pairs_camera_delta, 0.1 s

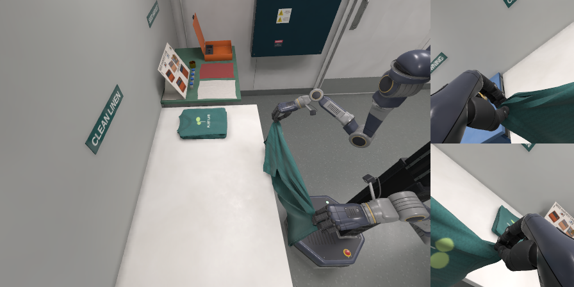R 360 -133 1132, -27 60 75, -96 -17 -21, 0, tips 15 53 119, 22 55 125, 3 56 125, -13 51 122, -28 53 110. L 360 264 674, -33 59 73, 94 21 26, 0, tips 15 -44 122, 18 -60 126, 4 -59 126, -13 -52 122, -28 -54 109. Base. Camera 1030, -5 -62 -78

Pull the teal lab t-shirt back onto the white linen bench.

R: position x=+2 y=+12 z=+23 rotation rx=+0.2 ry=+1.1 rz=-0.9 thumb thumb_x=+4 thumb_y=+14 thumb_z=-9 index index_x=-2 index_y=-15 index_z=-7 middle middle_x=+1 middle_y=-8 middle_z=-4 ring ring_x=+0 ring_y=+0 ring_z=+0 little little_x=+0 little_y=+0 little_z=+0 | L: position x=+1 y=+7 z=+20 rotation rx=+0.2 ry=+1.1 rz=-0.9 grip=-1 thumb thumb_x=+4 thumb_y=-23 thumb_z=-12 index index_x=+1 index_y=+20 index_z=-8 middle middle_x=+0 middle_y=+8 middle_z=-4 ring ring_x=+0 ring_y=-1 ring_z=+0 little little_x=+0 little_y=+0 little_z=+0 | base forward=+0 left=+0 turn_left=+0.0
